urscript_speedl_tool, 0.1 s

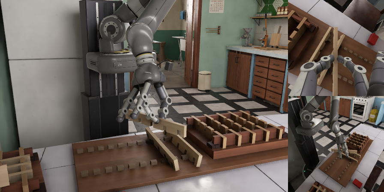R 44 281 798, 22 89 -40, -73 -13 -67, 5, tips 0 -16 175, 30 123 158, 0 12 177, -30 127 154. Base. Camera 415, 0 26 97, 100 0 0

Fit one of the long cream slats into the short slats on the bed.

speedl(in_tool([0.075, -0.195, 0.010, 0.26, 0.06, -0.65]), a=5)
rq_move(255)
set_thumb([0.000, 0.000, 0.000])
set_index([0.000, 0.000, 0.000])
set_middle([0.000, 0.000, 0.000])
set_ring([0.000, 0.000, 0.000])
set_base([0.000, 0.000, 0.00])
